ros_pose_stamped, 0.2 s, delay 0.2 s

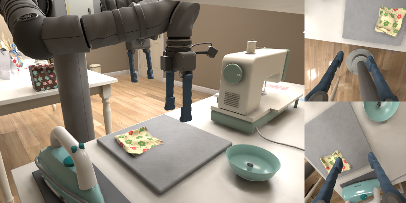R 620 -274 170, 1 -1 -100, 69 -72 1, 77. L 395 -12 191, 14 -8 -99, -48 -88 0, 70. Camera 754 -794 386, -35 87 -34, 93 37 -1
right_pose: {position: {x: 0.6202, y: -0.2744, z: 0.1701}, orientation: {x: 0.927, y: 0.374, z: 0.003, w: 0.005}}
right_gripper: {position: 0.0769}
left_pose: {position: {x: 0.3955, y: -0.0121, z: 0.1911}, orientation: {x: 0.965, y: -0.249, z: 0.080, w: 0.021}}
left_gripper: {position: 0.0700}

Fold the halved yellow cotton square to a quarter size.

finished: true
